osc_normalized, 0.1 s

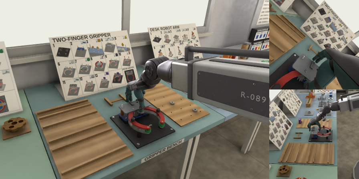R 679 39 65, 2 -4 -100, 100 6 2, 70, tips 15 4 122, 24 88 123, 7 89 123, -8 30 73, -18 31 64. Base. Camera 83 401 510, 75 -45 -48, -49 -87 5

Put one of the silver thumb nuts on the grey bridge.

[0.001, -0.001, 0.037, 0.000, 0.000, 0.000, -0.55, 0.000, 0.006, 0.001, 0.000, 0.000, 0.000, 0.000, 0.000, 0.000, 0.003, 0.004, 0.010, -0.001, 0.003, 0.006, 0.000, 0.000, 0.000]
